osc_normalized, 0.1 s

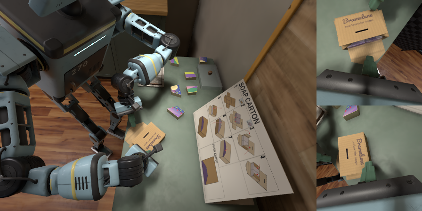R 549 -172 52, -5 59 -80, 97 -16 -18, 0. L 412 -91 58, 32 -22 -92, -61 -79 -2, 0. Base. Camera 673 -382 695, -26 55 -79, 87 49 5

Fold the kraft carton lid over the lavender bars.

[-0.004, 0.001, 0.000, -0.016, -0.096, -0.002, 1.00, -0.015, 0.002, -0.011, 0.023, 0.042, -0.099, 1.00, 0.000, 0.000, 0.000]
